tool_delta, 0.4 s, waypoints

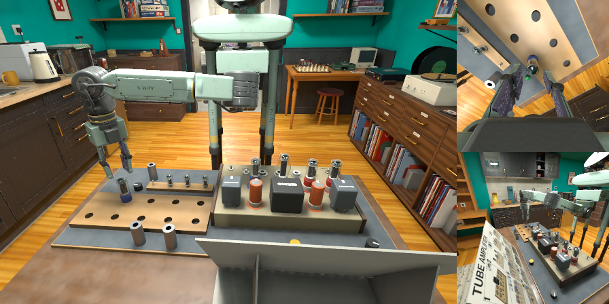R -326 371 587, 0 100 0, -71 1 -70, 40. Base. Camera 514, -1 48 88, 100 2 0

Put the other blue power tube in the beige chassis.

R499500549500500499500 B500500500
